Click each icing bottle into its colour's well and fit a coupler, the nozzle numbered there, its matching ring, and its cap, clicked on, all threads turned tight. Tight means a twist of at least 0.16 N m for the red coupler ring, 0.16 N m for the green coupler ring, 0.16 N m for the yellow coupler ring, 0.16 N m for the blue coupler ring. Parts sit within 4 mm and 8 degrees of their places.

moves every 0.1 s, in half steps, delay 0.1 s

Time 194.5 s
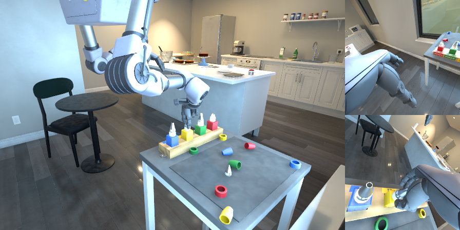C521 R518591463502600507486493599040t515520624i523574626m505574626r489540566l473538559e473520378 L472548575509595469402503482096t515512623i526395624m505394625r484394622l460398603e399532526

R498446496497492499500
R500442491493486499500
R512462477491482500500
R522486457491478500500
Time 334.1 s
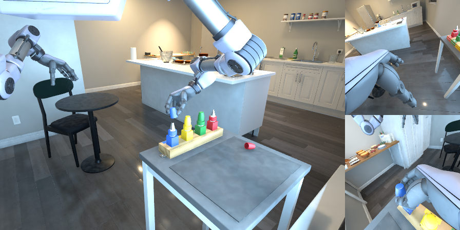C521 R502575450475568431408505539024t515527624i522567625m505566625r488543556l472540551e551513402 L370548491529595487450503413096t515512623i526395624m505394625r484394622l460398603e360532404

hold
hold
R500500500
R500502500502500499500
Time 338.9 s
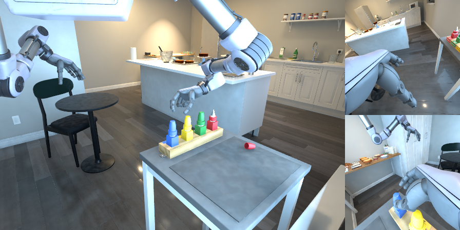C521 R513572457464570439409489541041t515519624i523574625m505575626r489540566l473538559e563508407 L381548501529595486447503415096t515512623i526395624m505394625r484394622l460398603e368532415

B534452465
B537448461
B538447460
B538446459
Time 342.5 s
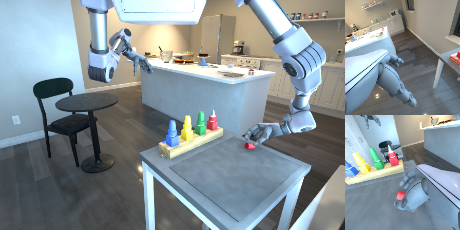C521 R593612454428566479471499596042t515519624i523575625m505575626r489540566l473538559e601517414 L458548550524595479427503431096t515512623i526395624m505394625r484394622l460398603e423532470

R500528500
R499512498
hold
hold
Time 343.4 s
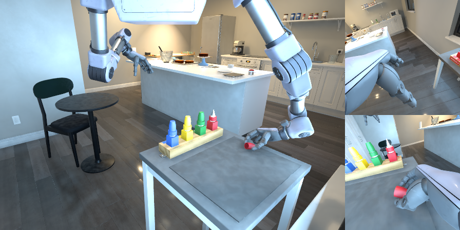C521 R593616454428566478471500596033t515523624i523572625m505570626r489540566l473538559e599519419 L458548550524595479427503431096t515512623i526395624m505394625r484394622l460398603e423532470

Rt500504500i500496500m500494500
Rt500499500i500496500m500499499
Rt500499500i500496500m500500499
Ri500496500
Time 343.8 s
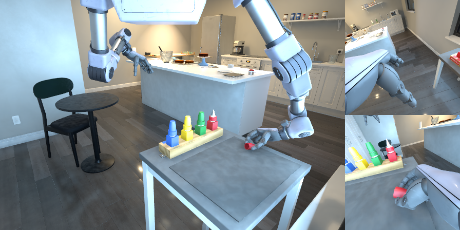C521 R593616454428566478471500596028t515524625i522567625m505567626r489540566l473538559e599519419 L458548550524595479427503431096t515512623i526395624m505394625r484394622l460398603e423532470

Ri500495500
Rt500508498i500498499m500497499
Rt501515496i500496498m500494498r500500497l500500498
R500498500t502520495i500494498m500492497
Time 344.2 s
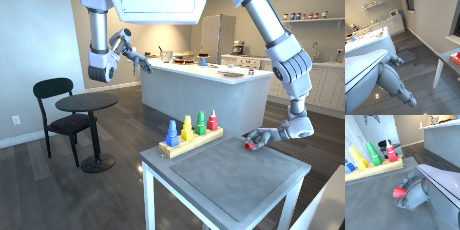C521 R593616454428566478471500596026t515525624i522566625m505566625r489540566l473538559e599519418 L458548550524595479427503431096t515512623i526395624m505394625r484394622l460398603e423532470

R501480502t502517496i499492498r500500497l500500497
R499462503500498496500t501510498i500494499m500494498r500500497
R488452512506490484500l500500498
R472452521510482474500r500500497l500500498
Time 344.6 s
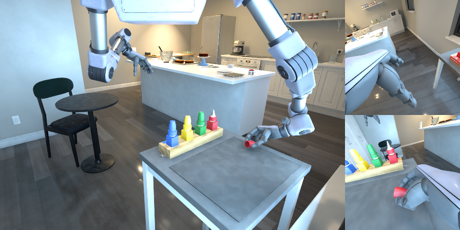C521 R593611455431568477469501595025t515527624i522567625m505566625r489540561l473538556e603513408 L458548550524595479427504432096t515512623i526395624m505394625r484394622l460398603e423532470

R459452531515474465500t501511497i499493498r500501497l500500498
R451450537523466454500t501511498l500500498
R443448543532460449500r500501498l500501498
R436448544541456444500t502513497r500501498l500501498
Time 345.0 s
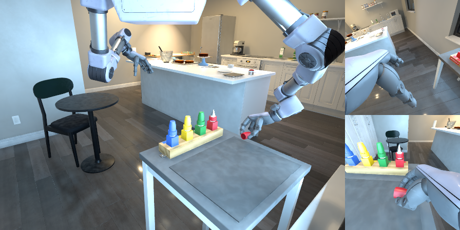C521 R586601461459588475449501586025t515526624i522566625m505565625r488541558l473538554e606503395 L458548550524595479427504431096t515512623i526395624m505394625r484394622l460398603e423532470

R435450545547452444500t502515496i499493498m500493498l500501498
R436452542554450445500t502517495i499492497m500493497r500501499
R443456539560452449500i499492498r500501499l500501499
R447458537565452453500t501516496m500492497
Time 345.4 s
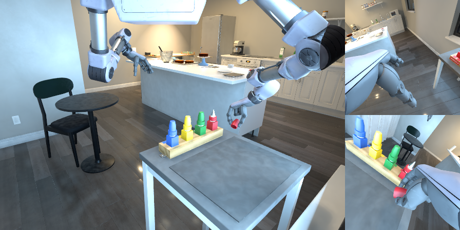C521 R574591471502600503423499564024t515527624i522566625m505565625r488542556l473539552e590507383 L458548550524595479427503431096t515512623i526395624m505394625r484394622l460398603e423532470

R448460536567450459500l500501499
R447460539570450466500
R447460539569452473500
R450464540562460481500
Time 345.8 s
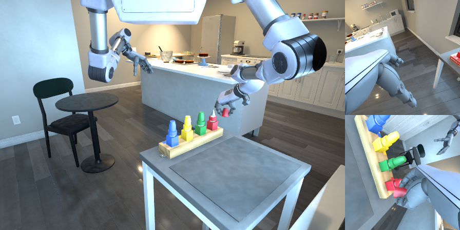C521 R563582481518582554405499532024t515527624i522566625m505565625r488543556l472540551e574509375 L458548550524595479427503431096t515512623i526395624m505394625r484394622l460398603e423532470

R456472539550468489500
R469490529532478494500
R485506515519486498500
R494510505t502513497i499492498m500493498
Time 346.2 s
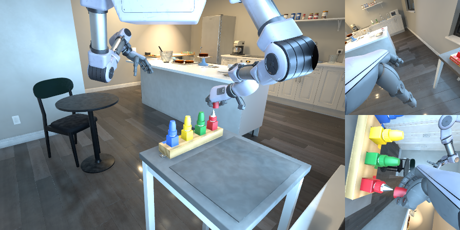C521 R555577489511560579401500513024t515527624i522566625m505565625r488543556l472540551e573511376 L458548550524595479427503431096t515512623i526395624m505394625r484394622l460398603e423532470

Rt502510497i500494498m500495498
hold
hold
R499510503496500506500t501511498
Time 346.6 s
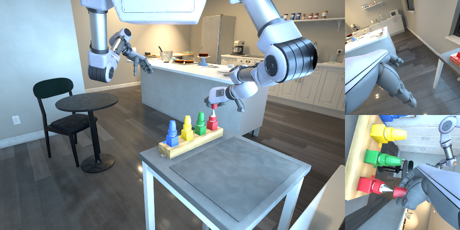C521 R554577489509559581401500511025t516526624i522566625m505565625r488543556l472540551e573511377 L458548550524595479427503431096t515512623i526395624m505394625r484394622l460398603e423532470

R497520503494500511500
R499528503495500509500
R500534500
R500536500
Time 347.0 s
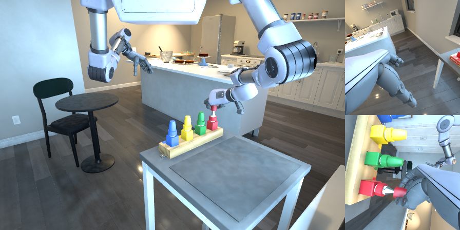C521 R554582490506561579401495511025t515526624i522566625m505565625r488543556l472540551e573514380 L458548550524595479427503431096t515512623i526395624m505394625r484394622l460398603e423532470

R500532500
R500524500
R500518500
R500508500
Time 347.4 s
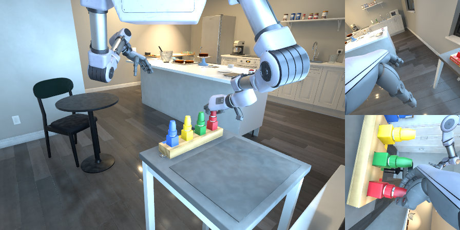C521 R554588490506561579401495511025t515526624i522566625m505565625r488543556l472540551e572516382 L458548550524595479427503431096t515512623i526395624m505394625r484394622l460398603e423532470

hold
Rt501512497
Rt501511497
Rt501509498i500496499m500496499
Rt500503500i500498500m500499500
Rt500499500i500501500m500501500
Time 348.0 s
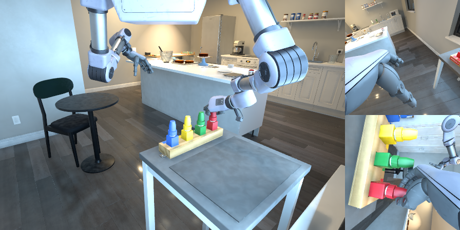C521 R554589490506561579401495511025t515526624i522566625m505565625r488543556l472540551e572516382 L458548550524595479427503431096t515512623i526395624m505394625r484394622l460398603e423532470

hold
Rt500499500i500501500m500501500
Ri500501500m500501500
Rt501497500i500503500m500503500
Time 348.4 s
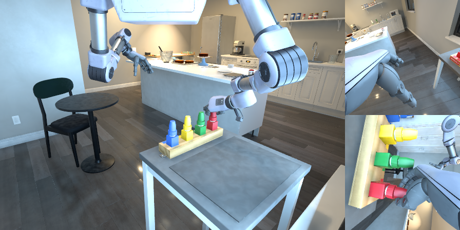C521 R554589490506561579401495511029t514524624i522568625m505567625r488543556l472540551e572516382 L458548550524595479427503431096t515512623i526395624m505394625r484394622l460398603e423532470

Rt501495500i501506500m500508500r500499503l500499502
Rr500498506l501498505
Rt500497500r500497507l501498507
Ri500502500m500501500r500499506
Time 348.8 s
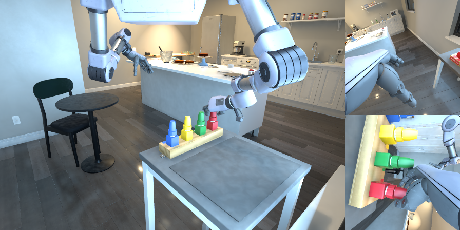C521 R554589490506561579401495511040t515519624i523574625m505575625r489540561l473538555e572516382 L458548550524595479427503431096t515512623i526395624m505394625r484394622l460398603e423532470

Rr500500504l500500504
Rr500500503l500500502
hold
R499496498
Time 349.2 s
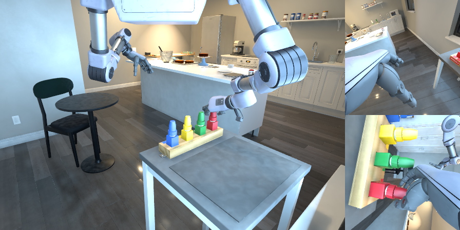C521 R554589490506561579401495511041t515519624i523575625m505575625r489540566l473538559e572516382 L458548550524595479427503431096t515512623i526395624m505394625r484394622l460398603e423532470

R499480492
R500464485
R500448480
R500438480
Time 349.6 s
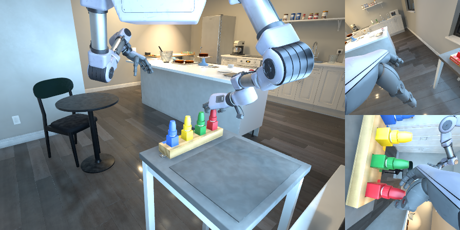C521 R554582487506562579401495511041t515519624i523575625m505575625r489540566l473538559e575511378 L458548550524595479427503431096t515512623i526395624m505394625r484394622l460398603e423532470

R499444487
R498456496
R498476501
R500490500
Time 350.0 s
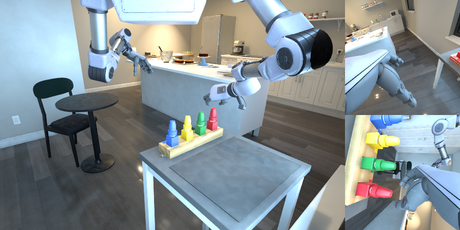C521 R554573485506562579401495511041t515519624i523575625m505575625r489540566l473538559e579506374 L458548550524595479427503431096t515512623i526395624m505394625r484394622l460398603e423532470

hold
hold
B499501500
B495506500
B486516500
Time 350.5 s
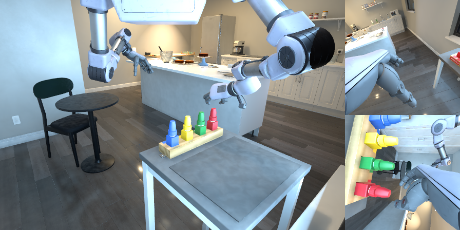C521 R554572485506561579401495511041t515519624i523575625m505575625r489540566l473538559e578506374 L458548550524595479427504432096t515512623i526395624m505394625r484394622l460398603e422532470

B477527501
B468536501
B463543501
B460546501
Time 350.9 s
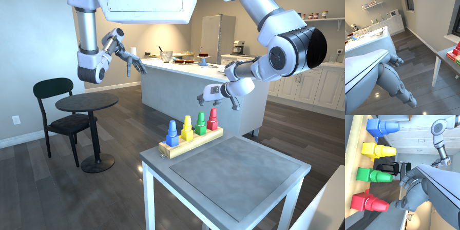C521 R540572477506561579401495511041t515519624i523575625m505575625r489540566l473538559e563506363 L445548541524595479427503431096t515512623i526395624m505394625r484394622l460398603e407532459

B460546501
B463543501
B468537501
B476527500
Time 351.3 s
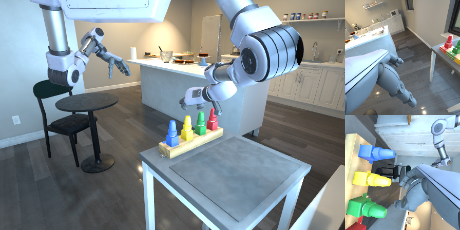C521 R519573462505562579401495511041t515519624i523575625m505575625r489540566l473538559e543506350 L423548527524595479428503431096t515512623i526395624m505394625r484394622l460398603e387532445

B486516500
hold
hold
hold
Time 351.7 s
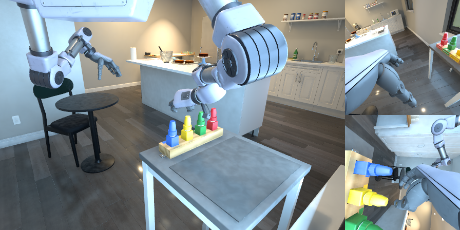C521 R512573458505561579401495511041t515519624i523575625m505575625r489540566l473538559e538506347 L416548522524595479428504431096t515512623i526395624m505394625r484394622l460398603e382532442

hold
hold
hold
R494498496489500500500t500501500
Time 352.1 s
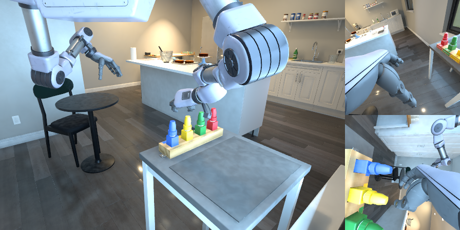C521 R513572458505561579401495511041t515519624i523575625m505575625r489540566l473538559e539506347 L417548523524595479428503431096t515512623i526395624m505394625r484394622l460398603e382532442

R487496490478500501500t500505500i500497500m500496500
R482496488469500503500i500496500
R482498488462498504500t500505500m500496500
R484498489459500501500t500504500i500496500m500496500
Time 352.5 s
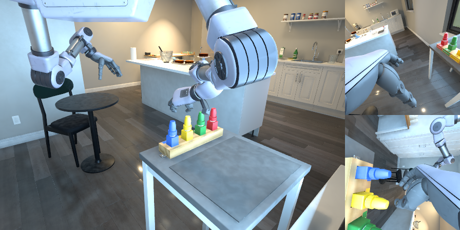C521 R510572456504574567401495511034t515523624i523572625m505571625r489540566l473538559e531510348 L417548522524595479428503431096t515512623i526395624m505394625r484394622l460398603e382532442

R485498491459500501500t500504500i500496500m500496500
R485500491457500502500t500504500m500496500
R486500493458498504500t500504500i500496500m500496500
R484502494458498504500t500504500i500496500m500496500
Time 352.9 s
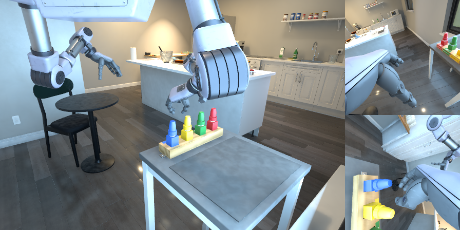C521 R507573453503591542401498512025t515527624i522568625m505567625r489540566l473538559e522518355 L417548522524595479428503431096t515512623i526395624m505394625r484394622l460398603e382532442

R483504492459500501500t500504500m500496500
R483504490459500501500t500504500i500496500m500496500
R483506490460498503500t500504500i500496500m500496500
R489510494469498503500t500504500i500496500m500496500
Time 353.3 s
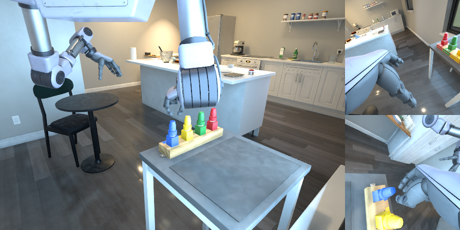C521 R503574450501599514401500512015t515532624i522563625m505562625r489540566l473538559e512527367 L417548522524595479428503431096t515512623i526395624m505394625r484394622l460398603e382532442

R492516497478500501500t500505500i500496500m500495500
R494520496489500500500t500505500i500496500m500495500
R497524499496500500500t500505500i500496500m500495500
R501528497t499505500i500496500m500495500
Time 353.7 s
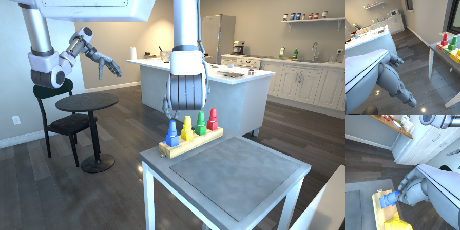C521 R501577449500600500401500512005t516538625i521558625m505556625r489540566l473538559e509530371 L417548523524595479428503431096t515512623i526395624m505394625r484394622l460398603e382532442

R502528495t499505500i500496500m500495500
R501526493i500496500
R504532489t500502499i500497501
R506534489t501510496i500499499m500498499
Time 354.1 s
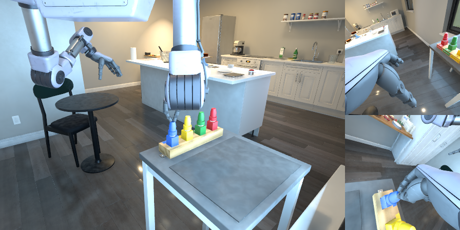C521 R501580449499600501401499512000t515538626i521553625m505550625r489540566l473538559e509529371 L417548523524595479428504431096t515512623i526395624m505394625r484394622l460398603e382532442

R507530490t503526489i499492496m500492495r500501498l500500498
R506504495t506540479i499486492m500486491r500500497
R511476504t507544475i498481491m500485490l500500497
R532464532i499485492r500500497
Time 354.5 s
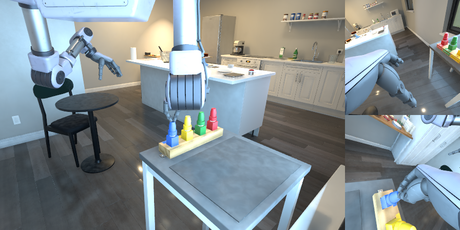C521 R502579448500600500401500512000t514544624i521550623m505547623r489540564l473538557e510530371 L417548522524595479428503431096t515512623i526395624m505394625r484394622l460398603e382533442

R565474556t507537477r500500497l500500498
R587494566l500500498
R580506561r500500497l500500498
R548516540l500501498
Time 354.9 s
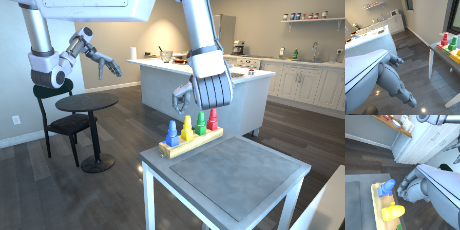C521 R515575459501600500401501511000t514546623i521551624m505547623r489540561l473538555e536529382 L417548523524595479428504431096t515512623i526395624m505394625r484394622l460398603e382532442

R517524514r500501497l500501498
R498528496i499484492l500501498
R499528492t505529483i499488494m500490494r500501497l500501498
R501524493t503521489i499492497m500494497l500501498
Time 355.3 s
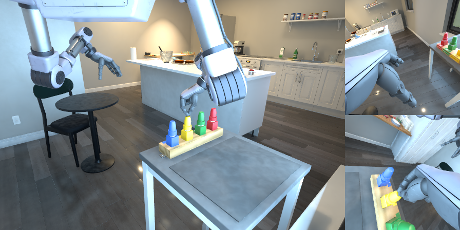C521 R519579462500600500401500512000t514546623i521552624m505547623r488541557l473539552e537529383 L417548522524595479428503431096t515512623i526395624m505394625r484394622l460398603e382532442

R499530492t506532480i499486493m500488493r500501498l500501498
R500532491t506534478i499484492m500486491r500502499l500501499
R500528491i499483492
R500502496
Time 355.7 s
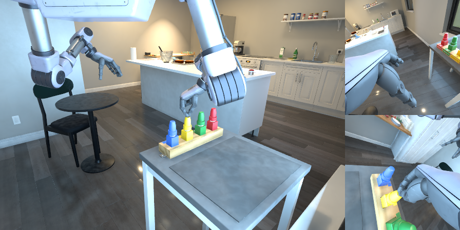C521 R519580462500600501401500512000t514546622i521552624m505548623r488543555l472540550e536529383 L417548523524595479428504431096t515512623i526395624m505394625r484394622l460398603e382532442

R504474505t506535479
R534466531t507535479m500485491r500500501
R565474556
R582494566
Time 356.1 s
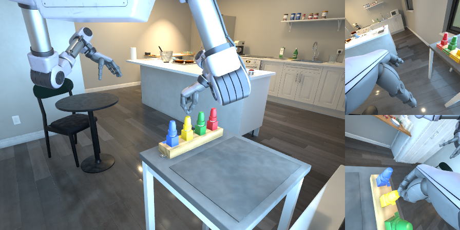C521 R524576466501600500401501512000t514546623i521552624m505548623r488543555l472540550e546526388 L417548522524595479428503431096t515512623i526395624m505394625r484394622l460398603e382532442

R579506563i499482491
R548516538
R516522512t507536478
R500528496t506532480i499485492m500487492r500500499l500501500
